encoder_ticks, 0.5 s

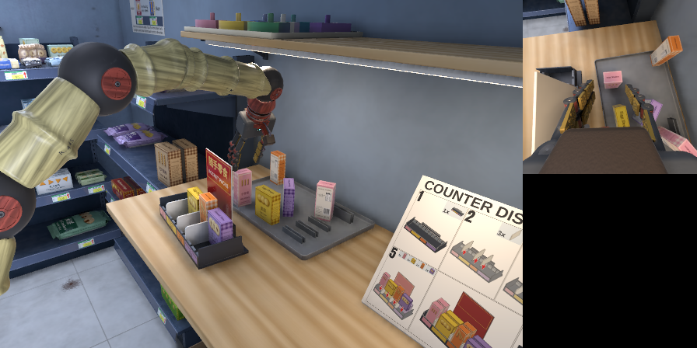R joints -8 26 16 61 29 65 -79, 766 221 177, 17 47 -87, 97 -25 6, 65. Torso joints 42. Base. Camera 102 -551 565, 63 67 -39, 73 -68 2
1962,2341,2227,2746,2379,2788,1153,65,42,0,0,2048

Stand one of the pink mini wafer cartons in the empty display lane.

1954,2437,2187,2651,2356,2877,1166,65,42,0,0,2048
